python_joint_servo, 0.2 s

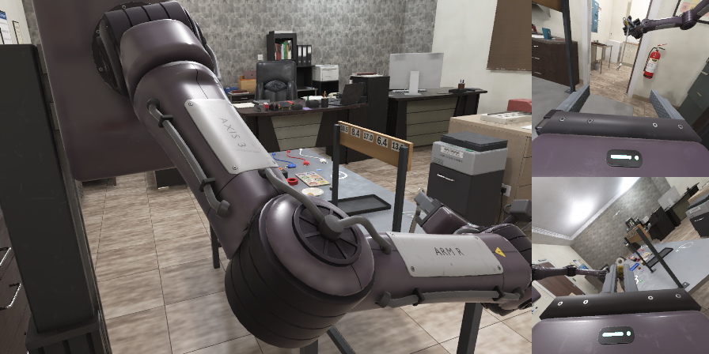R joints 10 58 -23 80 -37 64 -113, 513 -260 365, 34 93 12, 78 -21 -59, 11. L joints 38 55 -86 65 0 72 -133, 455 209 206, 12 -99 -7, -99 -13 10, 110. Torso joints 865. Base. Camera 1 -687 634, 39 86 -33, 90 -43 -3
right.servo_j([0.176, 1.014, -0.395, 1.399, -0.654, 1.109, -1.968])
right.gripper.move(0.011)
left.servo_j([0.664, 0.961, -1.496, 1.139, 0.005, 1.262, -2.314])
left.gripper.move(0.110)
torso.move(0.865)
base.move(0.000, 0.000, 0.000)

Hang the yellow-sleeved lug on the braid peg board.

right.servo_j([0.174, 1.014, -0.393, 1.401, -0.654, 1.107, -1.968])
right.gripper.move(0.000)
left.servo_j([0.664, 0.961, -1.495, 1.138, 0.005, 1.263, -2.315])
base.move(-0.001, -0.026, 0.000)
